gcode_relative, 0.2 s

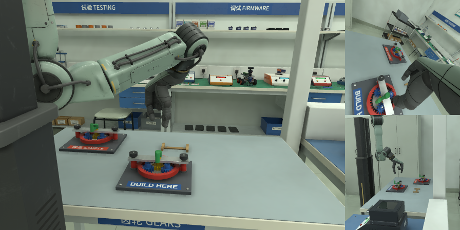R 352 -199 189, 0 0 -100, 77 63 0, 34, tips 19 19 149, 20 93 150, 8 52 90, -13 49 79. Base. Camera -359 -302 415, 96 8 -29, 9 -100 2

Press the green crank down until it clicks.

G91 G1 X0.4 Y-0.3 Z0.3 A0.0 B0.0 C-0.2 S34.3
